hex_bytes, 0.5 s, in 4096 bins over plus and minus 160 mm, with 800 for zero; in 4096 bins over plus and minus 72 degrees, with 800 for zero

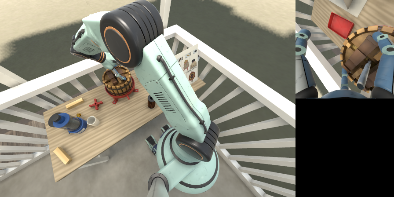R -162 478 480, 50 80 34, -66 61 -44, 142, tips 0 -88 143, 66 38 146, -66 37 146. Base. Camera 714, 0 89 47, 100 0 0

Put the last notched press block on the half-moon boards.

8117F17F180080080016E800800800800800800800800800800800800
